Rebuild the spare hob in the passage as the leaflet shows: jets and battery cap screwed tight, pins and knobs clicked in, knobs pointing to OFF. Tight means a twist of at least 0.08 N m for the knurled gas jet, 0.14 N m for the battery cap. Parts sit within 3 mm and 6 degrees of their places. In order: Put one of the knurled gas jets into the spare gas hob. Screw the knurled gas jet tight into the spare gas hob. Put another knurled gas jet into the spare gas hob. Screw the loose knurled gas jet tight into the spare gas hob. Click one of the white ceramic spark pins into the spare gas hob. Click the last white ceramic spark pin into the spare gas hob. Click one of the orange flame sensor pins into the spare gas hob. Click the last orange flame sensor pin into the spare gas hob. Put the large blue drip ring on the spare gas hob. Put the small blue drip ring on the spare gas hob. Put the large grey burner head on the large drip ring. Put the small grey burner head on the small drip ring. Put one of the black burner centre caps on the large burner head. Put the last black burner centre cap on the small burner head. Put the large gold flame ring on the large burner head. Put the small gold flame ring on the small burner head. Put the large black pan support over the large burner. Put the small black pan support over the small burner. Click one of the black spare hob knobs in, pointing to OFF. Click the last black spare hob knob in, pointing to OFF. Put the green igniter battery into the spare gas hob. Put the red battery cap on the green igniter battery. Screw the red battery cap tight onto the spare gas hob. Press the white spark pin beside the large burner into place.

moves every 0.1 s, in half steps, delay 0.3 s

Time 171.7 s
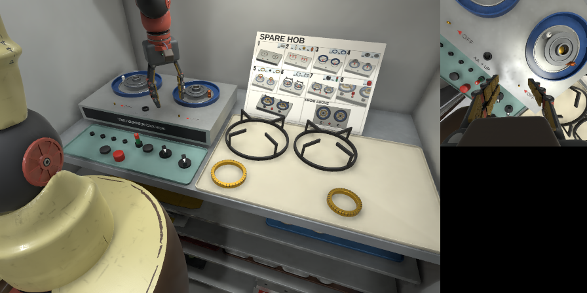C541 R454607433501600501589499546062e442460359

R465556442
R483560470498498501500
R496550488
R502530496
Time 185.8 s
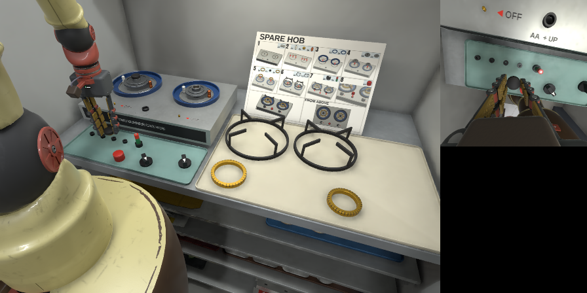C541 R414616417499600500599501489032e424462358

R601472580500496497500
R602478579
R602478579502498499500
R602478579502498499500
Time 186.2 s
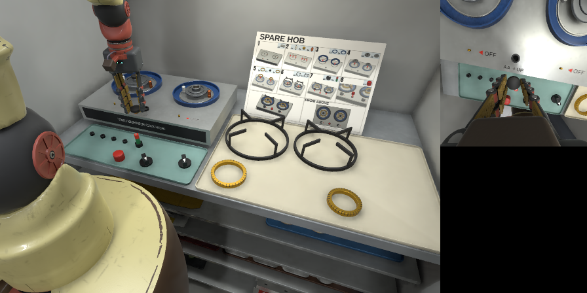C541 R433608433499600499599501490032e433461361

R602478579
R597482575503496498500
R591484570
R577488558
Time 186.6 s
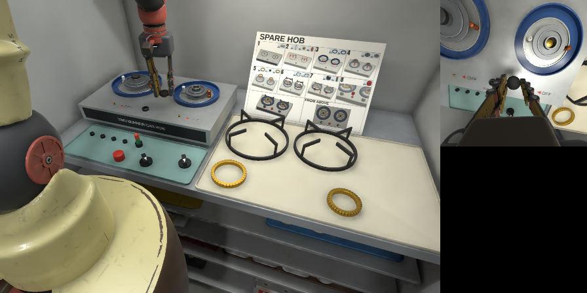C541 R455603451499600499600501492032e443466370

R561490547502498499500
R542494531
R527496520
R512496506
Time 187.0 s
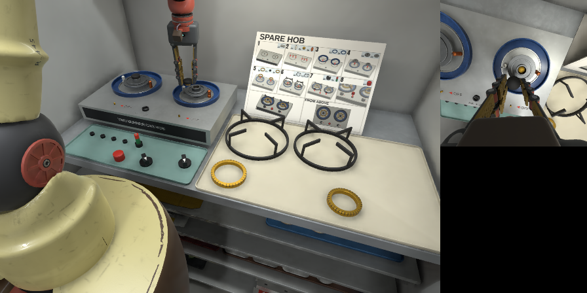C541 R472601465499600499600501493032e452473379

hold
R500496497
hold
hold
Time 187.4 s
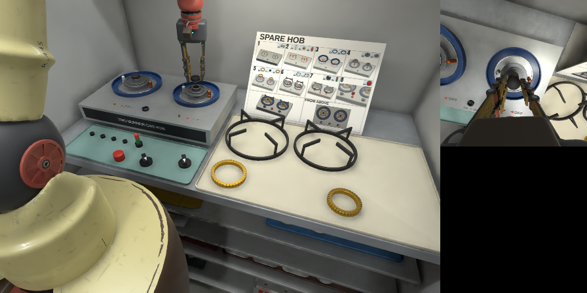C541 R477601469500600500600500494032e455476382

R502496499
hold
hold
hold
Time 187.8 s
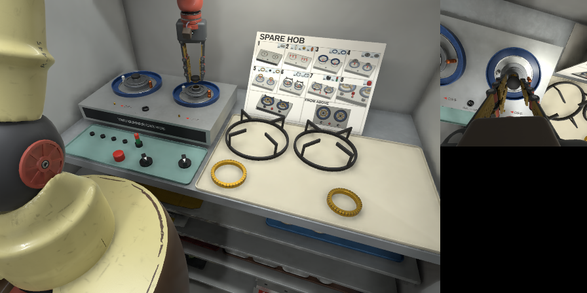C541 R477601469500600500600500494032e455476382

hold
R500510497
R500522497
R500524497
R500518497
R500512497
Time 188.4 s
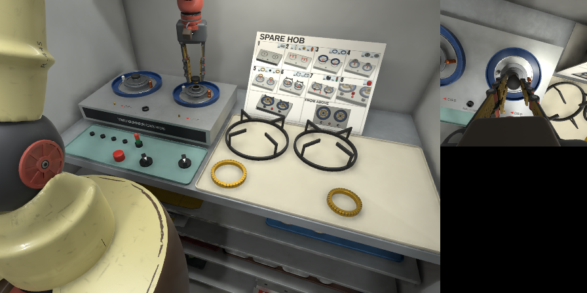C541 R477603469500600500600500494032e455477383

R500510497
R500506497
R500506497
R500502497
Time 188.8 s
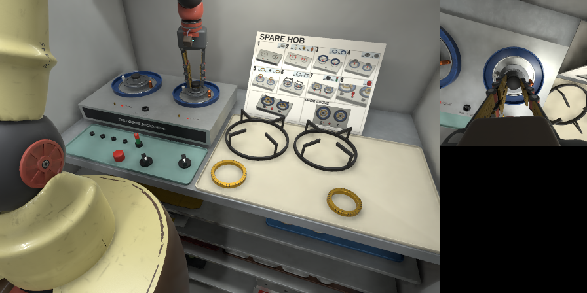C541 R477607469500600500600500494032e455479384

hold
hold
R500498497500500500512
R500496497
hold
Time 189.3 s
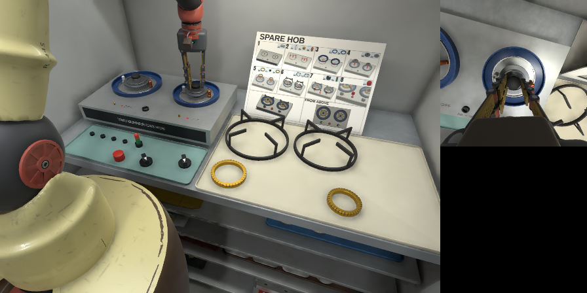C541 R477608469500600500600500494032e456480384

hold
hold
hold
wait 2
R503482498
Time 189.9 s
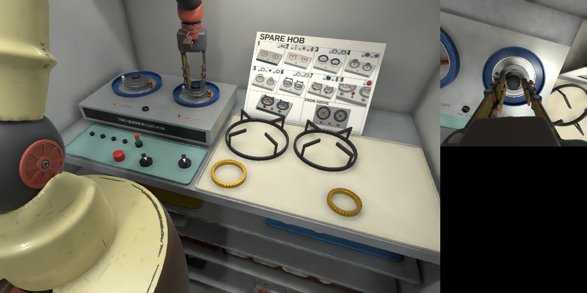C541 R477608469500600500600500494043e455479384

R502466493500500500540
R508456474500496500540
R517458448500492500540
R527472416500488500540
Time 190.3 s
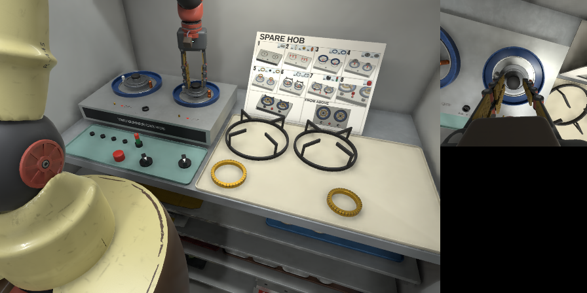C541 R477606469500600500600500494044e455479384

R534488388500484500540
R539502374500480500540
R540508372500480500540
R540518372498480501540
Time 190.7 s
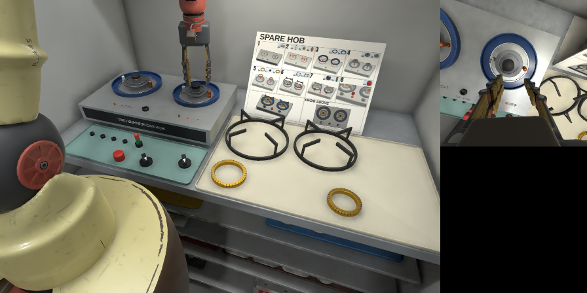C541 R481600456500600500600500501056e456471375

R540524372497480500537
R540526372497480500500
R540526372499480498500
R540526372499480498500
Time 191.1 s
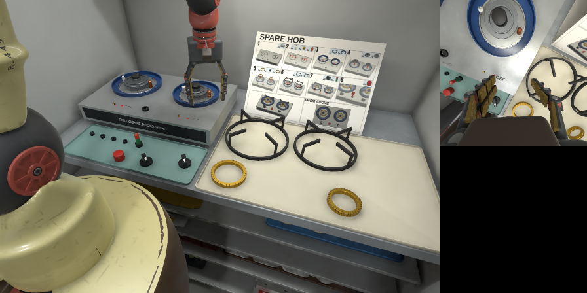C541 R490603429499600501599500516091e458462360

R538530376497480500500
R532548392497484500500
R528566413499488498500
R518572437499490498500
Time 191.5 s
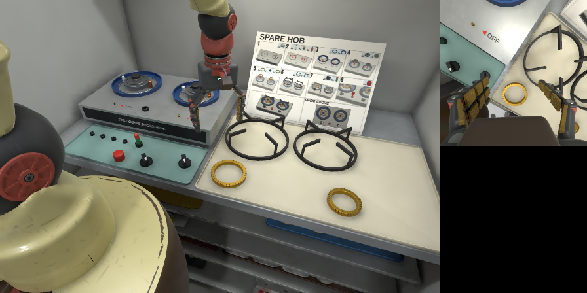C541 R498609402500600501595500531115e462459348

R511566457
R506548474499496498500
R503530483
R501512492
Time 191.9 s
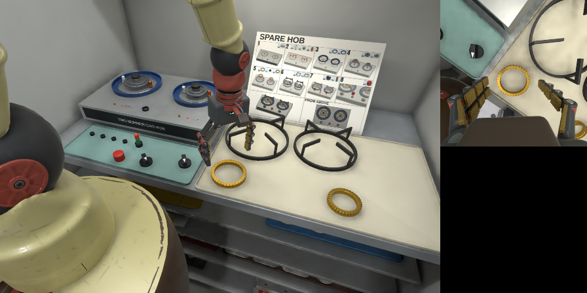C541 R503623386499600501592500539115e469462345

hold
hold
hold
hold
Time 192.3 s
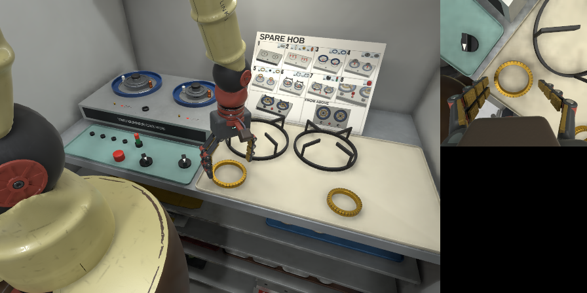C541 R504629383500600500592500540115e473467347

hold
R497498500
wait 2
R497496500
hold
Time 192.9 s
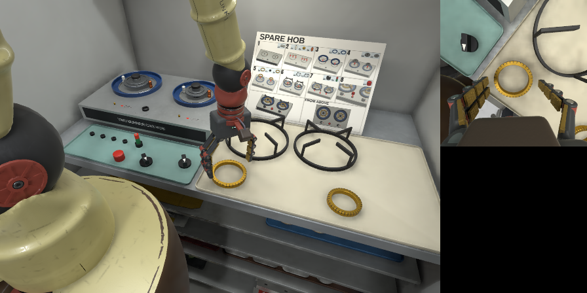C541 R504629383500600500592500540115e473467347

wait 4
R499508496
R499518496
R499524496
R499524498499500498480
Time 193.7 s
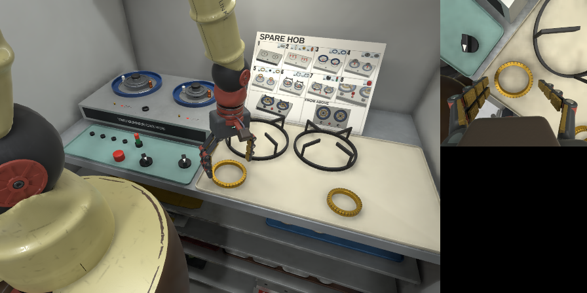C541 R504629383500600500592500540115e473467348

R499518498
R499510498
R499502498
hold
